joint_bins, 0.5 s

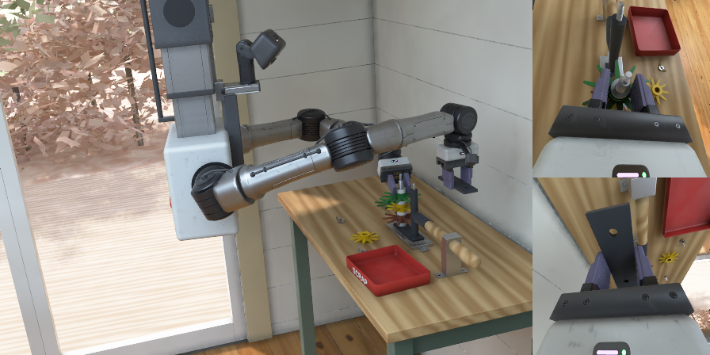R joints 113 22 -118 54 -62 89 -74, 678 -233 234, 0 0 -100, -98 -18 0, 39. L joints 88 31 -95 87 141 -39 117, 586 -1 143, 0 -88 -47, -100 -1 0, 34. Torso joints 533. Base. Camera 112 -1828 868, 4 94 -33, 99 -7 -10

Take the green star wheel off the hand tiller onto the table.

128 128 128 128 128 128 128 79 130 128 128 128 128 127 130 0 128 128 128 128
